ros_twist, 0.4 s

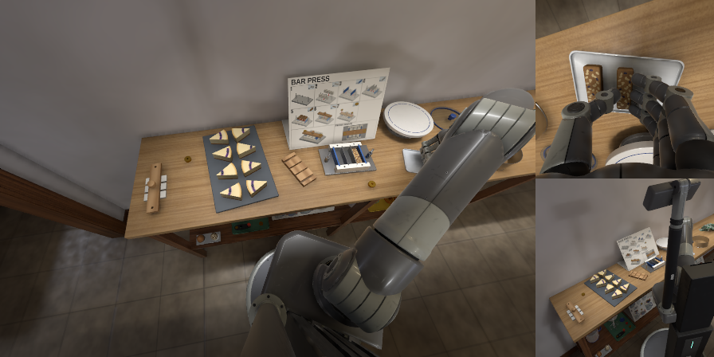R 696 -331 43, 0 -2 -100, -21 98 -2, 15, tips 0 -19 176, 30 19 179, 0 19 178, -30 20 178. Base. Camera 1 178 755, 44 16 -88, 34 -94 0

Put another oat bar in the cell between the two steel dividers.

twist: {linear: {x: 0.000, y: 0.000, z: 0.000}, angular: {x: 0.02, y: 0.01, z: 0.00}}
gripper: {position: 0.006}
thumb: {thumb_x: 0.000, thumb_y: 0.012, thumb_z: -0.001}
index: {index_x: 0.000, index_y: 0.000, index_z: 0.000}
middle: {middle_x: 0.000, middle_y: 0.000, middle_z: 0.000}
ring: {ring_x: 0.000, ring_y: 0.000, ring_z: 0.000}
cmd_vel: {linear: {x: 0.000, y: 0.000}, angular: {z: 0.000}}
